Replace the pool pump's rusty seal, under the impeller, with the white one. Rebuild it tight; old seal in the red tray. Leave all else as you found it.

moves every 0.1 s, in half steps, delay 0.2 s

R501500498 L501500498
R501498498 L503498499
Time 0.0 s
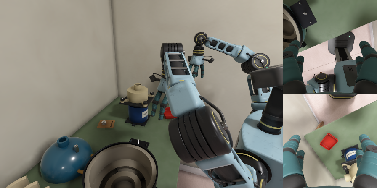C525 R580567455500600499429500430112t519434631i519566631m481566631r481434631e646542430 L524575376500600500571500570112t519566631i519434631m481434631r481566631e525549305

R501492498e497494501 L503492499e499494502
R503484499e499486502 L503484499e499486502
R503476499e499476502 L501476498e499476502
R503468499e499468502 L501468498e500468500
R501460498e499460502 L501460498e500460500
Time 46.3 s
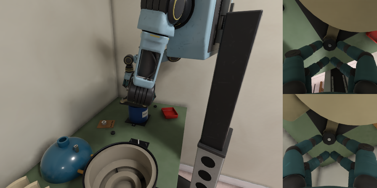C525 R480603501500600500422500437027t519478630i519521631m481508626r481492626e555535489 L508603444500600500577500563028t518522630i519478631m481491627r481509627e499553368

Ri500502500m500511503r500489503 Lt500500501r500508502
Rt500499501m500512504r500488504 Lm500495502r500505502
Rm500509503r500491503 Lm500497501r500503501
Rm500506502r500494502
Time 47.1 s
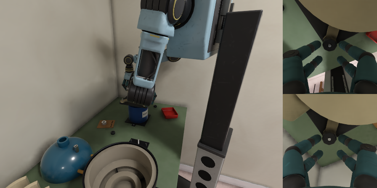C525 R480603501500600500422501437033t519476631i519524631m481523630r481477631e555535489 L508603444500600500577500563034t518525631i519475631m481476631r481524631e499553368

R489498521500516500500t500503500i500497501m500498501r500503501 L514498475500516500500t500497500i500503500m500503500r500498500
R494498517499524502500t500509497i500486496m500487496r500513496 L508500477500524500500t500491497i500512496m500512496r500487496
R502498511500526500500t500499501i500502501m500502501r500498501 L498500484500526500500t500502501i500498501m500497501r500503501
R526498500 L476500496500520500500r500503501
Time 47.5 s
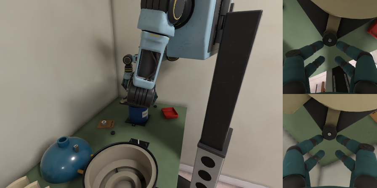C525 R478603504500600500419500441024t519480630i519520630m481519630r481481631e552534489 L510603441500600500580500559023t518520631i519480630m481481630r481519630e499553366

R545498486502510501500i500506502 L459498512
R543500456 L464498541
R522500436r500498500 L481498562
R487502454i500494499 L515500543
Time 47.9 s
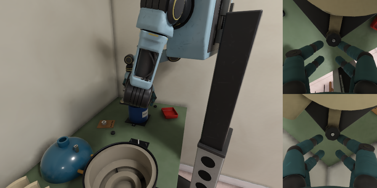C525 R482603504500600501414500450029t519479631i519525632m481520631r481480631e555535490 L507603441500600500586500550029t518525632i519479631m481479631r481520631e496553365

R453500496 L546500503t501495498e515502510
R452498541 L545498456t501498499
R476496563 L524498430
R513496542t499506499 L490500449t500501501i500507499
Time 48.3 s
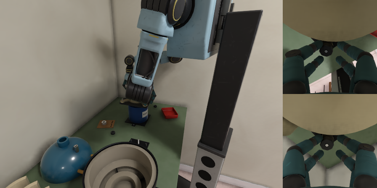C525 R480604499500600500414500450030t519476632i519522631m481521631r481479631e556537488 L509603447500600500586500551030t518521631i519475632m481479631r481521631e497552372

R547496502t499506499 L458500492i500508498
R550498456t500502499 L456500543i500503499
R529500433t500500499 L478498567i500501500
R488502452t500499500 L513498546t501495499i500499500
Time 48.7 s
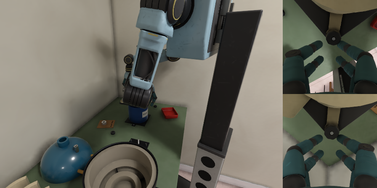C525 R481603504500600501414500450028t519479631i519523632m481521631r481479631e554535490 L507603440500600500586500550029t518524632i519479631m481479631r481521631e496553365

R454500494i500495499 L546498503t501495498e515504510
R452498541i500498499 L547498454t500498499
R476496563 L525500428
R513496542t499506499 L489500447t500501500i500507499
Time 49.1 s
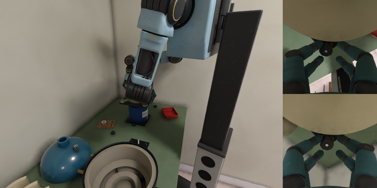C525 R480604499500600500414500450030t519476631i519521631m481521631r481478631e556537488 L509603447500600500586500551030t519521631i519475631m481479631r481521631e497552372

R547496502t500506499i500501500 L457500493i500508499
R550498456t500502499 L456498543i500503500
R529498433t500501500 L477498569i500501500
R490502453t500499500i500495499 L512500548t500495500
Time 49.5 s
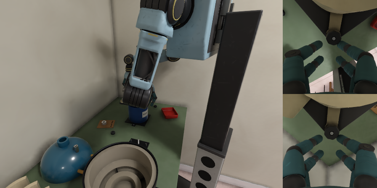C525 R481603504500600501414500450028t519479631i519523631m481521631r481478631e554535490 L507603440500600500586500550029t518524631i519479631m481479631r481521631e496553365

R454500494 L544500505t500495500
R452498541i500498500 L547498454t500498500e509506463
R474496562 L525498428
R513496542t499506499 L490500446
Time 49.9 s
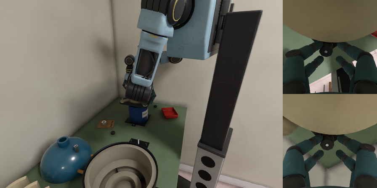C525 R480603499500600500414500450030t519476631i519522631m481521631r481478631e556537488 L508603447500600500586500551029t519521631i519476632m481479631r481521631e497552372

R547496502t500506499 L458500492t500501500i500508498
R550498456t500502500 L456498543i500503499
R529498433 L477498569i500501500
R489502455t500499500 L512498548t501495499
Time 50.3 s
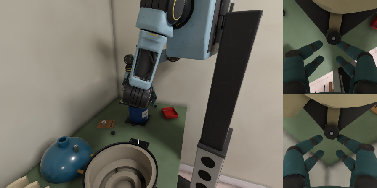C525 R481603504500600501414500450028t519479631i519523631m481521631r481478631e554535490 L507603440500600500586500550029t518523631i519479631m481479631r481521631e495552365

R453500496i500495499 L544500505t500495499
R452498541i500498499 L548498452t500498500i500499500e509508463
R474496562i500499500 L526498426
R513496542t499506499 L490500446i500507499
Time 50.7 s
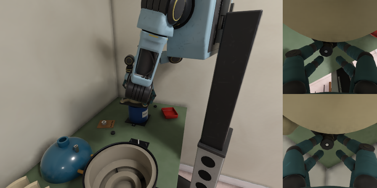C525 R480603499500600500414500450030t519476631i519522631m481521631r481478631e556537488 L508603447500600500586500551029t519521631i519476632m481479631r481521631e496552372

R547496502t499506499 L458500492t500501500i500508499
R551498454t500502500 L456500543i500503500
R529498433 L477500569
R490502453t500499500 L512500548t501495499i500499500
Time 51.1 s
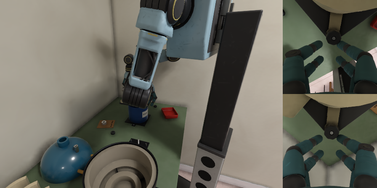C525 R481603504500600501414500449028t518479631i519523631m481521631r481478631e554535489 L507603440500600500586500550028t518523632i519479631m481479631r481521631e495552365

R454500494t500499500 L543498504t501495499
R452498541 L547498454t500498500
R476496563 L525498428e497506438
R513496542t500506499 L490500449t500501500i500507499
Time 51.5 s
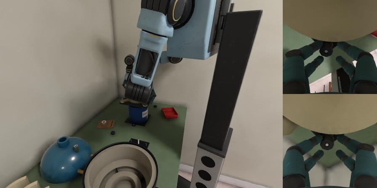C525 R480603499500600500414500450030t519476631i519522631m481521631r481478631e556537488 L509603447500600500586500551030t519521631i519476632m481479631r481521631e496552372

R547496502t500506499 L458500492i500508498
R548498455t500502500e558530509 L456498543i500503499
R528498435 L477498569
R490502453t500499500 L512498548t500495499i500499500
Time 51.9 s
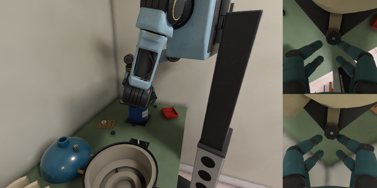C525 R481602504499600501414500449028t519479631i519523632m481521631r481478631e554535489 L507603440500600500586500550029t518524631i519479631m481479631r481521631e495552365

R454500494i500495499 L543498504t500495499
R453498539i500498499 L547498454t500498500
R474496562 L525498428e498506437
R513496542t499506499 L490500449i500507499e483500453
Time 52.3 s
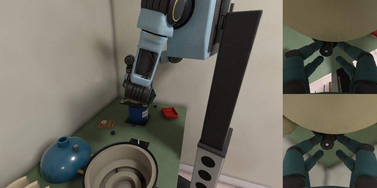C525 R480603499500600500414500450030t519476631i519521631m481521631r481478631e556537489 L508602447500600500586500551029t519521631i519476631m481479631r481521631e496552372

R546498503t499506499i500501500 L459500490t500501500i500508499e473494490
R544498469t500502500 L462500530i500503500
R522500452 L485500550
R506502458t500499500 L496500543t501496499i500499500
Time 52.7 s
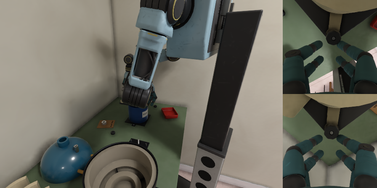C525 R481602504500600501414500450028t518479631i519523631m481521631r481478631e554534490 L507602440500600500586500550028t518523631i519479631m481479631r481521631e495552365

Ri500494499 Lt501494499
R497498486 Lt500498500
Ri500499500
hold
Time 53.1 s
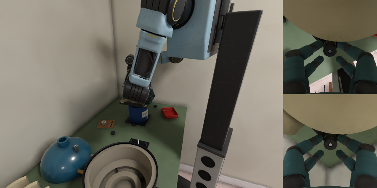C525 R483603499500600501414500450028t518479631i519522631m481521631r481478631e558537489 L506603447500600500586500551027t519521631i519479631m481479631r481521631e495552371

R501498498
hold
hold
hold
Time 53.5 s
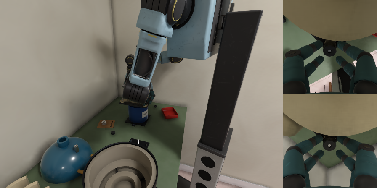C525 R483603498500600501414500450027t518478631i519521631m481521631r481478631e558538489 L506602447500600500586500551027t519521631i519478631m481479631r481521631e495552371

L501500498
hold
L503500499
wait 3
R480498501 L520498494
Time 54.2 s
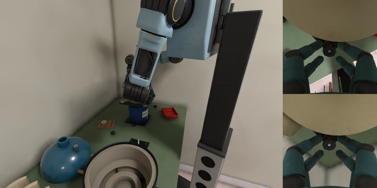C525 R482603499500600500414500449027t518478631i519521631m481521631r481478631e558537489 L506603447500600500586500551027t519521631i519478631m481479631r481521631e495552371

R463498509 L539498484
R464498537 L539498458
R482498557t500503500 L521500438
R517498540t500508499 L485500457i500509499
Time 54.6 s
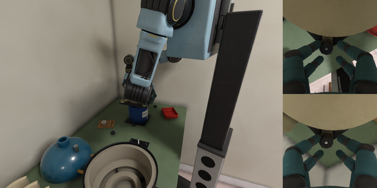C525 R480603500500600500414500450032t519473631i519521631m481521631r481478631e555536488 L509602446500600500586500551032t519521631i519473632m481479631r481521631e496552371

R547498502t500507499 L454500497i500508499
R548498455t500502500 L456498543i500503500e478490541
R528500430t500499500 L478498567
R490502453i500495499 L513498546i500499500
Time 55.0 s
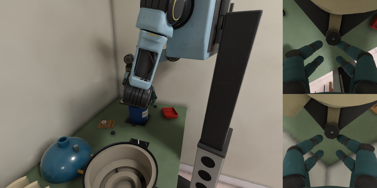C525 R481602504500600501414500450027t519480631i519523631m481521631r481478631e554535490 L507603441501600500586500550029t518524632i519479631m481479631r481521631e496553365

R454500494 L543500504t501496499
R452498541 L545500453t500499500
R476496563i500499500 L525498428
R513496542t499506499 L490500449i500507499
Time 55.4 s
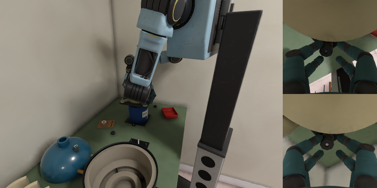C525 R480603499500600500414500450030t519475631i519522631m481521631r481478631e556537488 L508602447500600500586500551029t519521631i519476632m481479631r481521631e495552372

R547496502t499506499 L458500492i500508498
R550498456t500502500 L456500543i500503499
R529500433 L477498569e491488566
R490502453t500499500 L512498548i500499500
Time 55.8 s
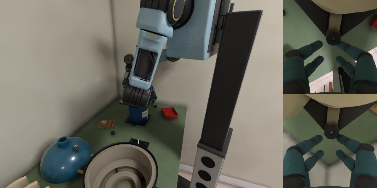C525 R481602504500600501414500450028t518479631i519523631m481521631r481478631e554535490 L507602440500600500586500550029t518523632i519479631m481479631r481521631e495553365

R454500494i500495499 L544498505t501495498
R452498541 L547498454t500499499
R474496562i500499500 L525498428
R513496542t500506499 L489500447i500507499
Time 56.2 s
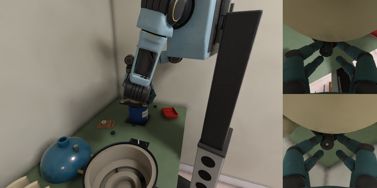C525 R480603499500600500414500450030t519475631i519521631m481521631r481478631e556537488 L508602447500600500586500551029t519521631i519476631m481479631r481521631e495552372

R547496502t500506499 L458500492i500508499
R550498456t500502500i500501500 L456500543i500503500
R529500433 L478500567
R490502453t500499500i500495499 L512500548e506496549
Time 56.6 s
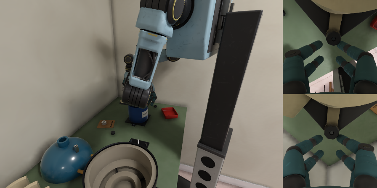C525 R481602504499600501414500450028t519479631i519523632m481521631r481478631e554535490 L507602440500600500586500550029t518523631i519478631m481479631r481521631e495552365

R454500494i500495499 L544498505t501495500e514502511
R452498541 L547498454t501499500
R474494562i500499500 L525498428
R513494542t499506499 L492500447
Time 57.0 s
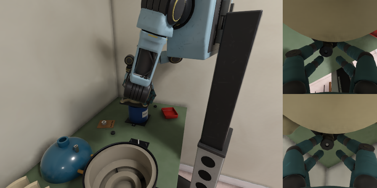C525 R480603499500600500414500450030t519476631i519522631m481521631r481478631e556537488 L508602447500600500586500551029t518521631i519476632m481479631r481521631e495552372

R547496502t500506499 L458500492i500508498
R550498456t500502500 L456500543i500503499
R529500433 L477498569i500501500
R490502453t500499500 L512498548
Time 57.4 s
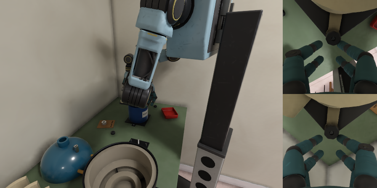C525 R481602504499600501414500450028t518479631i519523632m481521631r481478631e554535490 L507602440500600500586500550029t519524631i519479631m481479631r481521631e495552365

R454500494t500499500 L543498504t500496499e514502511
R452498541 L547498454t500499500
R474496562 L526498426
R513496542t499506499 L492500447
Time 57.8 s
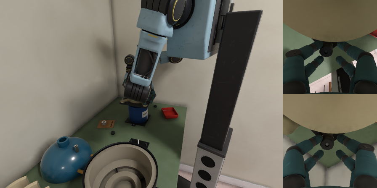C525 R480603499500600500414500450030t519476631i519522631m481521631r481478631e556537488 L508602447500600500586500551029t519521631i519476632m481479631r481521631e496552372

R547496502t500506499 L458500492i500508498
R550498456t500502500 L456500543i500503499
R529500433 L477498569i500501499
R490502453t500499500 L512500548t500495499i500499500
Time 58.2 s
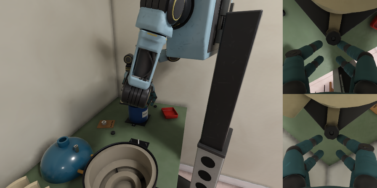C525 R481602504499600501414500450028t518479631i519523632m481521631r481478631e554535490 L507602440500600500586500550029t519524631i519479631m481479631r481521631e495552365

R454500494 L544498505i500499500
R452498541 L547498454e509508463
R476496563 L526498426
R513496542t499506499 L490500446i500507499
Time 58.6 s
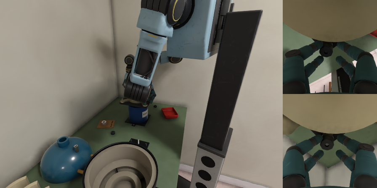C525 R480603499500600500414500450030t519476631i519522631m481521631r481478631e556537488 L508602447500600500586500551029t519521631i519476631m481479631r481521631e496552372

R547496502t500506499 L458500492i500508499
R548498455t500502500 L456500543i500503499
R529498433 L477498569i500501500
R489502455 L512500548
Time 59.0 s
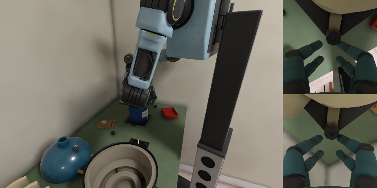C525 R481602504499600501414500449028t519479631i519523632m481521631r481478631e555535490 L507602440500600500586500550029t518523631i519478631m481479631r481521631e494552365

R454500494t500499500 L543498504
R452498541 L547498454e508508465
R476496563 L525498428
R513496542t499506499 L490500449
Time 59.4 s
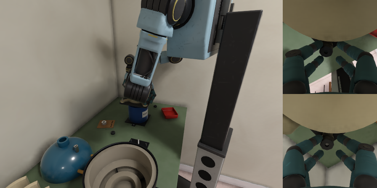C525 R480603499500600500414500450030t519476631i519522631m481521631r481478631e556537488 L508602447500600500586500551029t518521631i519476632m481479631r481521631e495552372

R547496502t499506499 L458500492i500508498
R548498455t500502500e558530509 L456500543i500503499
R529500433 L477498569i500501500
R489502455t500499500 L512500548
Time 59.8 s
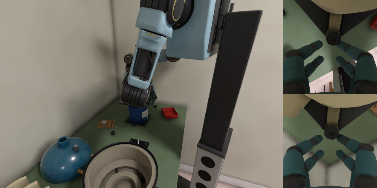C525 R481602504499600501414500449028t518479631i519523632m481521631r481478631e555535490 L507602440500600500586500550029t518523631i519479631m481479631r481521631e494552365

R454500494 L544498505t501495499
R452498541 L547498454t500499500
R474496562 L526498426e497506438
R513496542t500506499 L490500446
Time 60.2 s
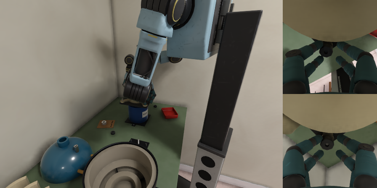C525 R480603499500600500414500450030t519475631i519522631m481521631r481478631e556537489 L508602447500600500586500551028t519521631i519476632m481479631r481521631e495552372

R548496500t500506499 L456500491i500508498
R550498456t500502500 L456498543i500503499
R529500433 L479498570
R489502455 L513500549t501495499
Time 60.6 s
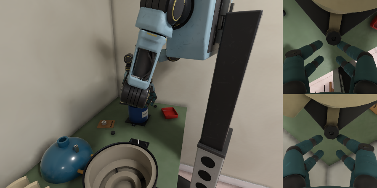C525 R481602504500600501414500450028t519479631i519523632m481521631r481478631e555535490 L507602440500600500586500550029t518523631i519479631m481479631r481521631e494552365

R454500494t500499500 L544500505t501495499
R452498541 L545498453t500499500i500499500
R476496563 L525498428e495506437
R513496542t499506499 L490500446i500506499
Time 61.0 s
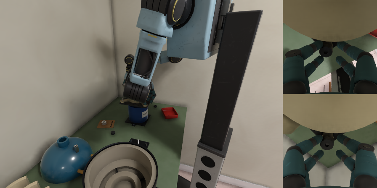C525 R480603499500600500414500450030t519476631i519522631m481521631r481478631e556537489 L508602447500600500586500551029t519521631i519476631m481479631r481521631e495552372

R547496502t500506499 L458500492i500508499
R550498456t500502500 L456498543i500503500
R529500433 L477498569
R490502453t500499500 L513500546t501495499
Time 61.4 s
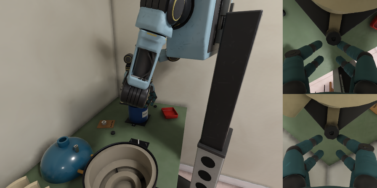C525 R481602504499600501414500450028t518479631i519523632m481521631r481478631e555535490 L507602440500600500586500550029t518523632i519478631m481479631r481521631e494552365

R454500494 L546500503t501495499
R452498541 L547498454t501499500
R474496562 L525498428e497506438
R514494540t500506499 L490498449t500501500e480500454
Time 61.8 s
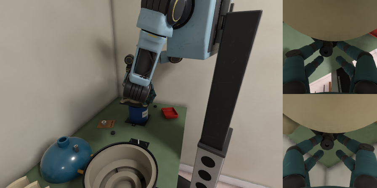C525 R480602499500600500414500450030t519476631i519522631m481521631r481478631e557537488 L509602447500600500586500551029t519521631i519476632m481479631r481521631e495552372

R547496502t500506499 L459500490i500508498
R542498468t500502500 L463498531i500503499
R522500452 L485498550i500501500
R504502460t500499500 L497500541t500495499
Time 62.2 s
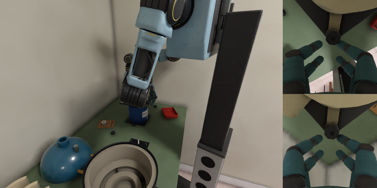C525 R481602504500600501414500450027t519479631i519523632m481521631r481478631e555535490 L507602440500600500586500550029t519524631i519479631m481479631r481521631e494552365

Rt500499500i500494498 L502500523t500495499
Ri500497499 Lt500498500
Ri500499499
Lt500501500
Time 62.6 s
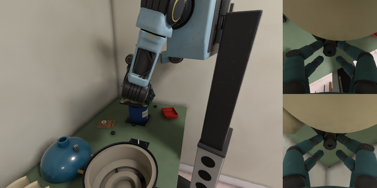C525 R482602499500600501414500450027t519479631i519521631m481521631r481478631e558538489 L506602447500600500586500551026t519521631i519479631m481479631r481521631e494551371

Ri500501500
hold
hold
R500498500
hold
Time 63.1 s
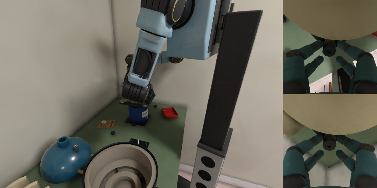C525 R483602499500600500414500449027t519479631i519521631m481521631r481478631e558538489 L506602447500600500586500551027t519522631i519479631m481479631r481521631e494551371

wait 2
R480498501 L522500495
R463498509 L539500487
R464498537 L538500460
R482498557 L520498439i500502499
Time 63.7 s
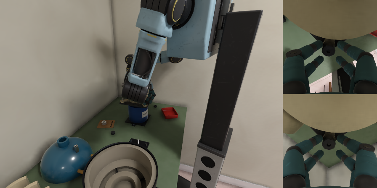C525 R481602499500600500414500449027t519478631i519521631m481521631r481478631e557537489 L508602447500600500586500551027t519522631i519479631m481479631r481521631e494551371

R518498538t500507499 L486500455i500508498
R548498500 L457500493i500508498
R549498453t500501500 L454500542i500503499e479490539
R527500432 L478498567i500501500e491488566
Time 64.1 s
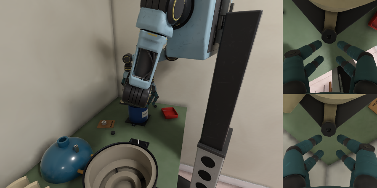C525 R479602506500600500414500449027t519478631i519521631m481521631r481478631e552533489 L509602440500600500586500551028t519522631i519477631m481479631r481521631e495552365

R489502455 L513500546t500495499i500499500
R455500492i500495499 L544498505t500495499
R460498529i500498500 L539500466t500498500
R483496544 L518498447
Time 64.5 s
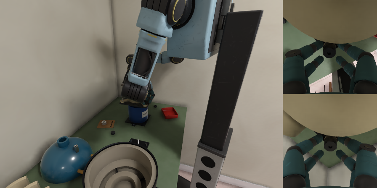C525 R482602498499600501414500450028t519479631i519523631m481521631r481478631e559538489 L507602448500600499586500551027t518522631i519479631m481479631r481521631e493551372

R498496537 L505500456t500501500i500507499
R505498522t500507499 Li500508499
Rt500503499 L500500488i500503500
Rt500501500
